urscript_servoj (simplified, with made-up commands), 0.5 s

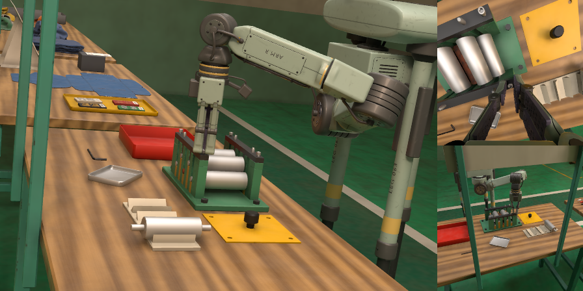R joints -76 104 70 108 70 104 167, 638 147 133, 0 0 -100, 40 92 0, 14. Torso joints 617. Base. Camera 1220 1562 474, -39 -90 -22, -92 37 13
servoj([-1.3306, 1.8103, 1.2270, 1.8932, 1.2257, 1.8105, 2.9072])
rq_move(225)
set_torso([0.617])
set_base([0.000, 0.000, 0.0000])

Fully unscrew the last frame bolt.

servoj([-1.3626, 1.9095, 1.2944, 1.8941, 1.1624, 1.7123, 2.1931])
rq_move(240)
set_torso([0.618])
set_base([0.000, 0.000, -0.0005])
